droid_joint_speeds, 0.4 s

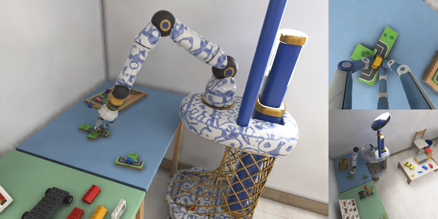R joints -26 52 4 103 87 -17 29, 581 219 773, 48 -2 -88, -4 -100 0, 16, tips 0 -33 147, 7 2 148, -7 3 148. Torso joints 533. Base. Camera 38 1006 1436, 23 -83 -51, -95 -31 7

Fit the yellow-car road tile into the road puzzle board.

[-0.01, 0.01, 0.01, -0.02, 0.04, -0.01, -0.04, 1.00, 0.000, 0.019, 0.000, 0.000, 0.000, 0.000, 0.000, 0.000, 0.000, 0.000, 0.000, 0.000, 0.000]
